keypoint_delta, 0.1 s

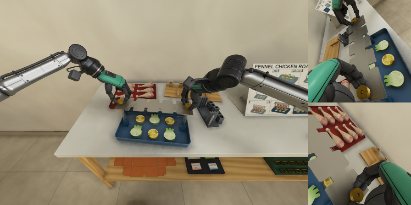R 147 316 351, 1 100 -1, -29 1 96, 26, tips 15 27 125, 24 67 125, 6 69 125, -10 43 56, -22 42 51. L -153 315 384, 0 100 0, -99 0 -14, 26, tips 16 -26 125, 24 -67 125, 6 -68 125, -10 -43 56, -22 -42 51. Base. Head 0 34. Camera 499, 0 65 76, 100 0 0

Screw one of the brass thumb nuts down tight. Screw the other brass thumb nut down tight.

R501500500524501507474501495t500495500i500504500m500502500r500499504l500499504 L500501500503500476501499526t500504500i500496500m500496500r500501505l500502503 B500500500 E499500
